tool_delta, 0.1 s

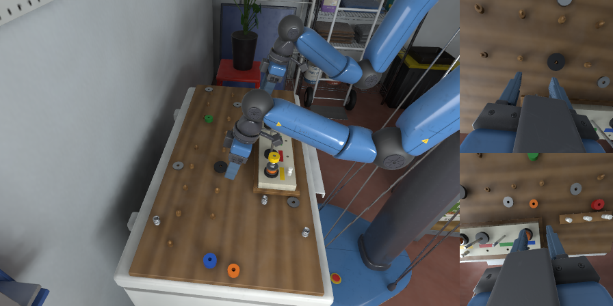R 132 492 829, -24 97 0, 0 0 100, 40. L 21 566 543, -23 97 4, 18 0 98, 58. Base. Camera 654, 2 69 73, 100 -2 0

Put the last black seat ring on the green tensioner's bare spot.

R523542523499500503505 L525526512499500503501 B500500500
